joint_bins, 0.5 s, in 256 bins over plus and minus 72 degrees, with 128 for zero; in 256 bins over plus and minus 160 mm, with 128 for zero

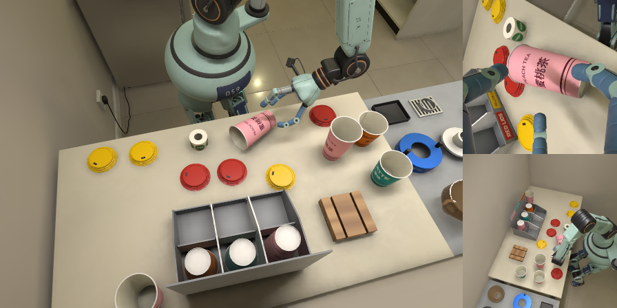R joints -26 33 123 -37 66 -10, 266 -2 112, -30 -71 -64, 24 59 -77, 81, tips 0 -49 147, 42 24 146, -42 24 147. Torso joints 280. Base. Camera 637 -426 823, -39 28 -88, 58 82 0

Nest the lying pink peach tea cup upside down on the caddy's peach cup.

104 150 127 114 140 146 146 128 128 128 128 128 128 128 128 128 128 128 128 128
